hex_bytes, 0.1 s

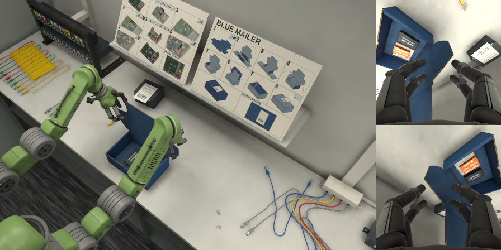R -75 1099 723, -2 92 38, -97 8 -25, 51, tips 18 -33 147, 18 33 147, -18 33 146, -18 -34 147. L -289 1102 886, 38 92 8, -2 -8 100, 50, tips 18 33 146, 18 -33 147, -18 -33 146, -18 33 147. Base. Camera 2168, 0 81 59, 100 0 0

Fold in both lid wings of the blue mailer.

7FC81F83D81981189E9918008008008008008008008008008008008007F37E38377E0819756999800800800800800800800800800800800800800800800
